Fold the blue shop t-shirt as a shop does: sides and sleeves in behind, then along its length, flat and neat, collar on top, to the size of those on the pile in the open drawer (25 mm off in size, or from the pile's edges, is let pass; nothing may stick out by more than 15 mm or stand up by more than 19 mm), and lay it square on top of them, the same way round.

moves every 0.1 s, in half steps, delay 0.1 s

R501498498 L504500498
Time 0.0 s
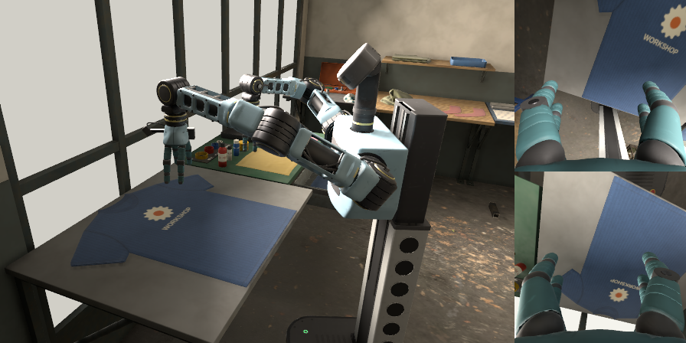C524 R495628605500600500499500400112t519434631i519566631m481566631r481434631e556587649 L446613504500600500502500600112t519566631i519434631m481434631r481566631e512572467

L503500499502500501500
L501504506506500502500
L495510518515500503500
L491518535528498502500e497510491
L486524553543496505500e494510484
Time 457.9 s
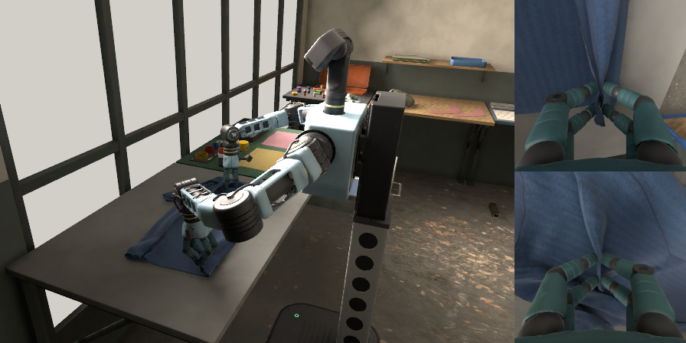C524 R475683624503599484516484403000t519491629i519507629m481508629r481492629e544615659 L461683498518598494593480468000t519509629i519493629m481491629r481508629e490612439

R486508510484498499500 L489506505496500488500m500536473
R487508508484498499500m500464472 L492506504496500488500
R488508507484498499500 L492506504495500489500
R488508507485498497500 L493506503495500489500
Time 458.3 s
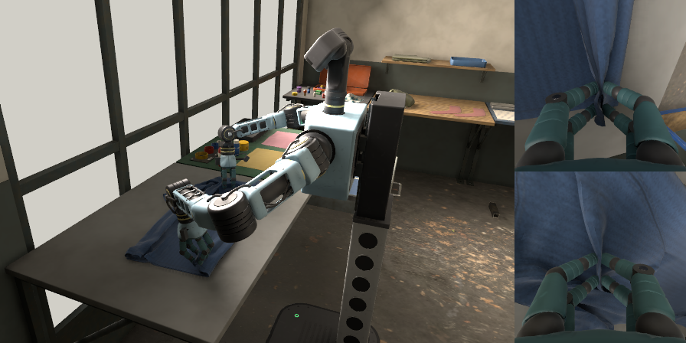C524 R472684625504597475517475405000t519491629i519507629m481508629r481492629e542616658 L459685499526596491591473468000t519509629i519493629m481492629r481509629e487614443

R491510506487498498500 L493506503495502489500
R492508504488498499500 L495506504497502491500
R495506504491500499500 L496506502497500493500
R496504502493500500500i500466473
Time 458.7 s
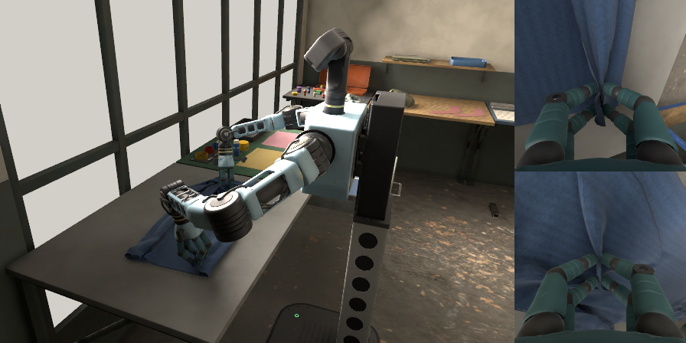C524 R470686626506595468517468407000t519491629i519507629m481508629r481492629e541618657 L458686499531594489589467469000t519509629i519493629m481492629r481509629e485616446

L500502500499500497500
hold
hold
R503498499
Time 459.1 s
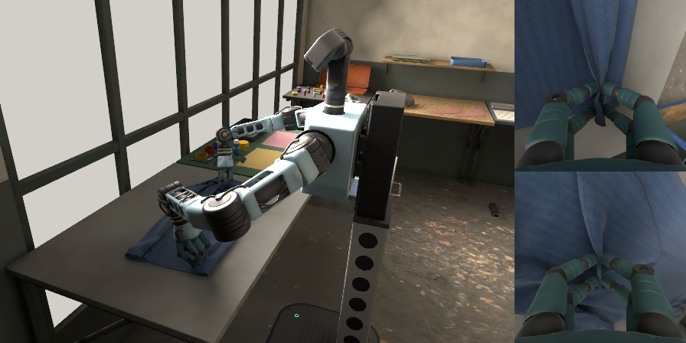C524 R470686626506594466517466408000t519491629i519507629m481508629r481492629e541618656 L458686499533594489589465469000t519509629i519493629m481492629r481509629e485617446

hold
hold
hold
hold
L502498501
hold
hold
L503498499
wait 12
R501500503503498499500t500522487i500467476m500465475r500534475 L499498502501500503500t500478487i500533476m500534475r500466475
R501500506506498499500t500512494i500480488m500478487r500522487 L496500502501498506500t500487494i500520488m500521487r500478487
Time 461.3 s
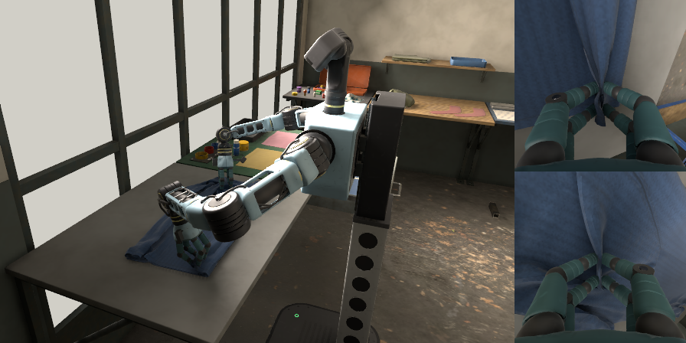C524 R470686626506594466517466408000t519491629i519507629m481508629r481492629e541618656 L458686499533594489589466469000t519509629i519493629m481492629r481509629e485616446

R500500507507498500500t500497500i500501499m500499498r500500498 L494500501502498508500t500502500i500499499m500500498r500499498
R500500507509500501500t500490502i500512502m500510502r500490502 L494500501503498509500t500510502i500489502m500489502r500510502
R499500509509500501500t500485502i500518502m500516502r500484502 L494500501503500509500t500515502i500484502m500484502r500516502
R500500510509500501500t500490502i500513502m500514502r500487502 L493500503503500509500t500511502i500486502m500487502r500514502
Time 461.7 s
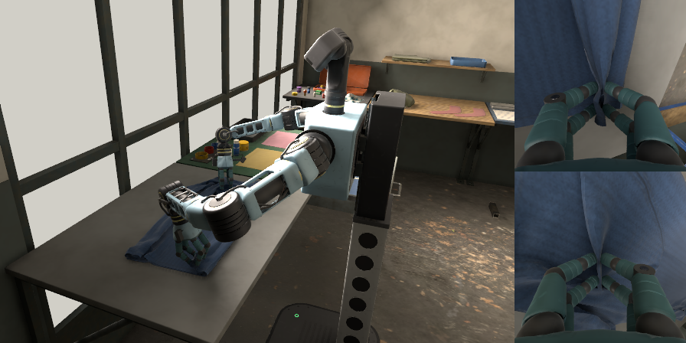C524 R470686627506595470518469407011t519485630i519512629m481512630r481487630e540618656 L457686500529595490590469469012t519515630i519487629m481486630r481513630e486616445

R502498508509500501500t500492501i500510501m500511501r500489501 L493500503503500509500t500508501i500489501m500490501r500510501
R502498508509500501500t500495500i500506500m500507500 L495500504503500509500t500505500m500494500r500506500
R500498507511500502500t500494500i500506500m500506500r500494500 L495500504t500505500i500495500m500495500r500505500
R500500507t500495500i500506500m500505500r500495500 L493500503504500508500t500505500i500495500m500495500r500505500
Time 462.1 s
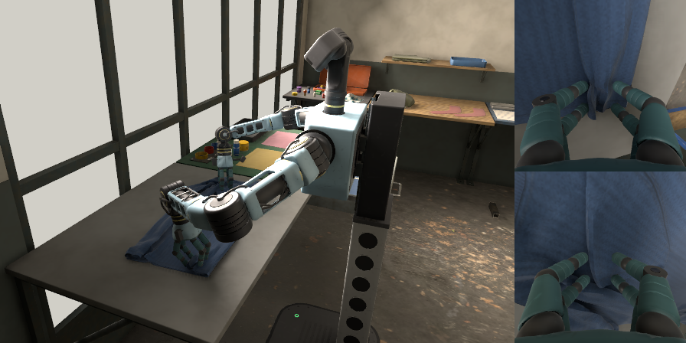C524 R469686629506597474518474405035t519474631i519525631m481526631r481475631e540617656 L455686500524597491591474469036t519526631i519474631m481474631r481526631e486616444

R500500507508500503500t500495500i500506500m500505500r500494500 L493500503503500509500t500505500i500495500m500495500r500505500
R499498509508500503500t500495500i500506500m500505500r500494500 L493500503503500509500t500505500i500494500m500494500r500506500
R502498508511500502500t500495500i500505500m500505500r500494500 L493498503503500509500t500505500i500495500m500495500r500505500
R500498510511500502500t500495500i500506500m500506500r500494500 L493498503503500509500t500505500i500494500m500494500r500506500
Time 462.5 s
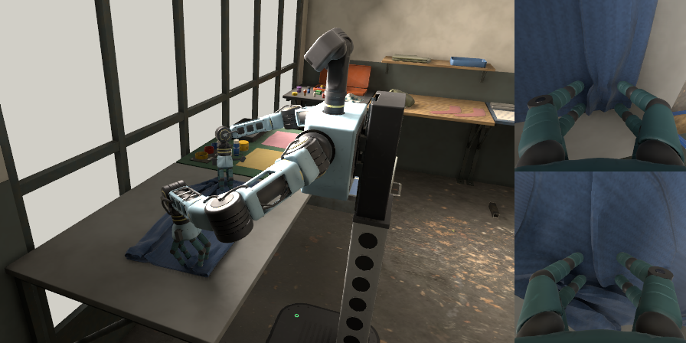C524 R469686630505598479518478404048t519468631i519532631m481531631r481469631e540617657 L454687501520598493592479468048t519532631i519468631m481468631r481532631e487615444

R502498508511500502500t500495500i500505500m500506500r500495500 L494498501502500508500t500505500i500495500m500495500r500505500
R500496507509500501500t500495500i500506500m500506500r500494500 L493498503502500508500t500505500i500494500m500494500r500506500
R500496507509500501500t500495500i500505500m500505500r500495500 L495498504503500509500t500505500i500495500m500495500r500505500
R499496509509500501500t500495500i500506500m500505500r500494500 L493498503t500505500i500494500m500494500r500506500
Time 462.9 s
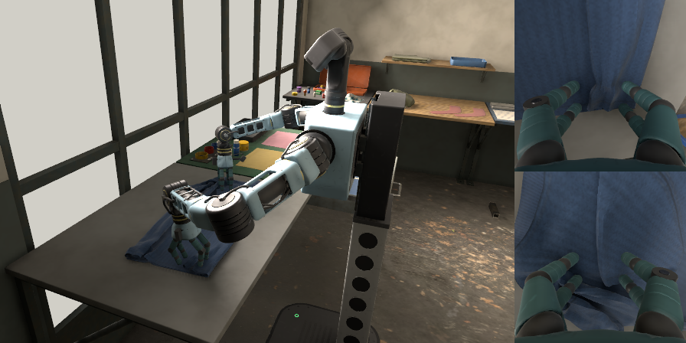C524 R469686631504599484519484403060t519462631i519538631m481538631r481462631e540616657 L452687501515599494593484468060t519538631i519462631m481462631r481538631e487615443

R502498508508500503500t500496500m500504500 L494498501504500508500t500504500
R502498508508500503500m500503500 L494498501504500508500
R501498506506500502500 L497498501503500507500
hold
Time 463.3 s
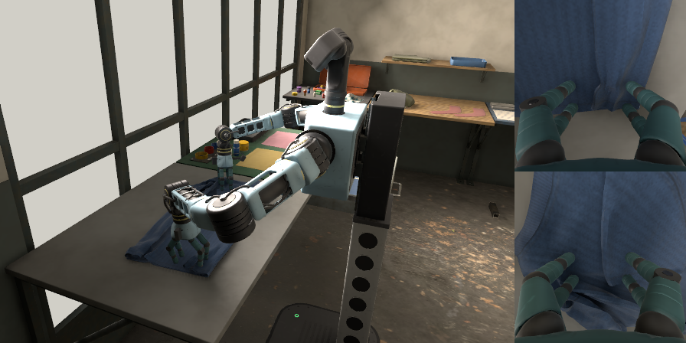C524 R469686633503599489519488402069t519457631i519542631m481542631r481458631e540615657 L451686501511599497594488468069t519543631i519458631m481458631r481542631e488614442

L502498501
hold
hold
R503490499 L500492500
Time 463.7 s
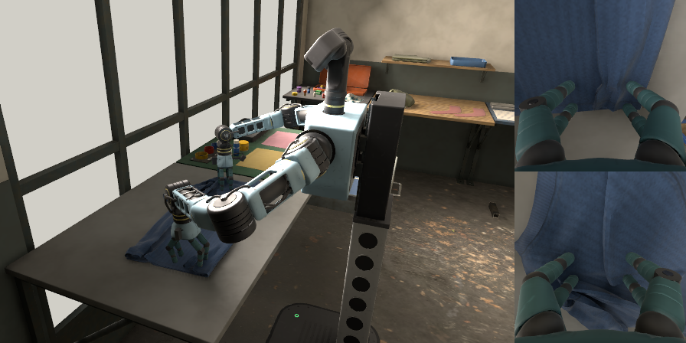C524 R468686633503599490519489402069t519457631i519542631m481542631r481458631e540615657 L451686502510599497594490468069t519543631i519458631m481457631r481542631e488614442

R503484499502498501500 L499486502
R501476498 L498480503
R501472498503496502500 L497478505
R499470497503496502500 L494476506
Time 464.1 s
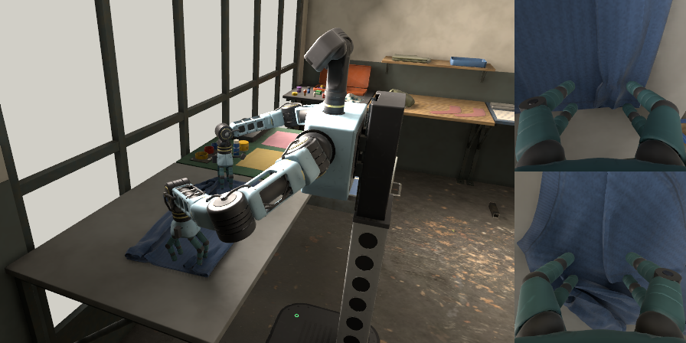C524 R468683633502600491520490402069t519457631i519542631m481542631r481458631e540614657 L450684502510599497594490468069t519543631i519458631m481457631r481542631e488614442

R498472496503494502500 L493476507
R496478495504492501500 L490478508
R496482495504492501500i500499500m500499500r500501500 L489482509i500501500m500501500r500499500
R494488491504490501500t500505500i500491500m500492500r500508500 L485488512t500495500i500509500m500509500r500492500
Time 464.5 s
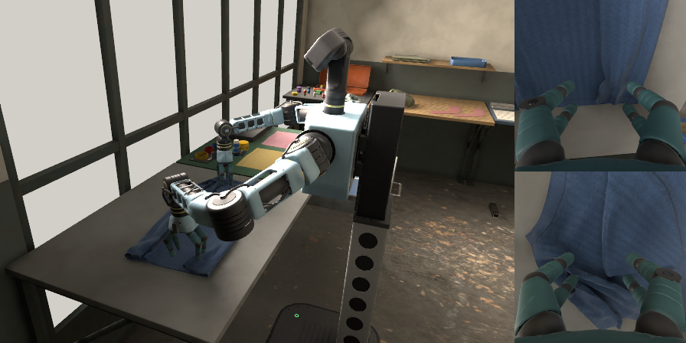C524 R468679632502600493524493403069t519457631i519542631m481542631r481458631e540613657 L449681503510599497594490468069t519543631i519458631m481458631r481542631e487614443

R492492490504488501500i500495500m500495500r500505500 L484492516i500505500m500505500r500495500
R491494489506484502500t500505500 L480494518t500495500
R486494488505482503500t500508499i500488499m500489499r500512499 L479494520t500493499i500511499m500511499r500489499
R483496486505480503500t500504500i500497500m500497500r500503500 L476494525t500496500i500503500m500503500r500497500
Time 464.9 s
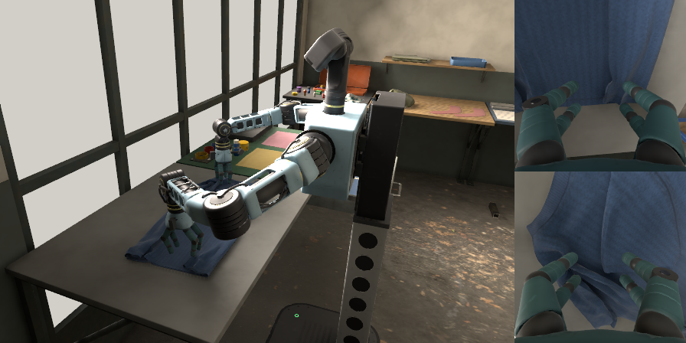C524 R466678631501600496531496405055t519464631i519535631m481536631r481465631e538612656 L446680506510599497594489468055t519536631i519465631m481465631r481536631e484615446

R480496484505480503500t500507499i500490499m500490499r500510499 L473496525500498500500t500492500i500511499m500511499r500489499
R479496481506478502500t500500501i500502500m500501500r500498500 L471496529t500497500i500500501m500501500r500499500
R476496479505476503500t500499500 L470496530t500495499i500509499m500509499r500491499
R476498479505474503500 L469496532t500501500i500498500m500498500r500502500
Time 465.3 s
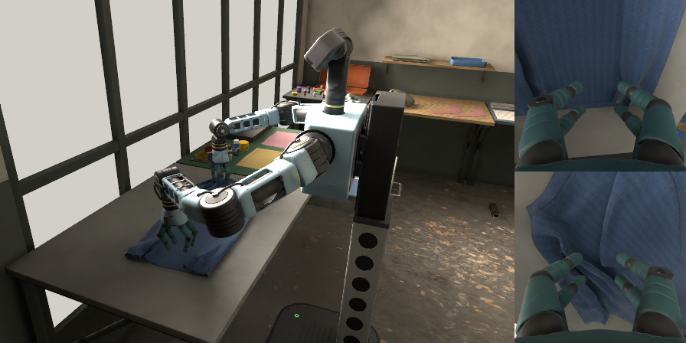C524 R462678628501600499542499409048t519467631i519531630m481531631r481468631e534612654 L441679510511599497594489468043t519530631i519471631m481472631r481529631e481616451

R474498478503474502500 L469496532499498502500t500501500
R474498478503474502500 L469498532m500496501
R474498478503474502500 L470498533
R474498478503476502500 L472498531500498500500e476500542
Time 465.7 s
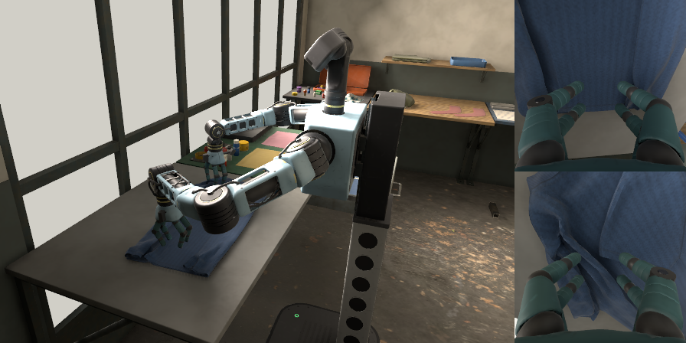C524 R458678625500600501555501416051t519466631i519533631m481533631r481467631e530612650 L436679515511599496595489469045t519531631i519470631m481469631r481531631e477618457

R476498479503476502500 L473498530
R479498481503478502500 L475498526
R482498483502482504500 L479498524
R488498489502488504500 L486498517
